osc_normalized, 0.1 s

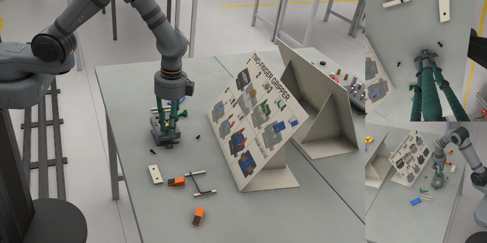R 571 -78 70, 1 -1 -100, -67 -74 0, 29. Base. Camera 571 -1046 777, 4 82 -57, 100 -1 6

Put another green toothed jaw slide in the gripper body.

[0.000, 0.000, 0.058, 0.000, 0.000, 0.000, 0.54, 0.000, 0.000, 0.000]
